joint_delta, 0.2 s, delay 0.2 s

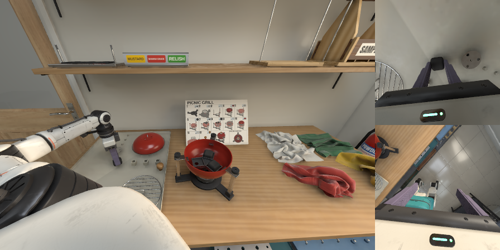R joints 153 36 -112 100 -39 100 -120, 336 -161 1258, 0 0 -100, 0 -100 0, 128. L joints 111 122 -110 85 79 -87 139, 152 699 881, 0 0 -100, 12 99 0, 42. Torso joints 393. Base. Head 50 30. Camera 128 69 1388, 56 66 -50, 77 -64 0

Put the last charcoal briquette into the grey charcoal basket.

L495500513504501491499495 B500500500
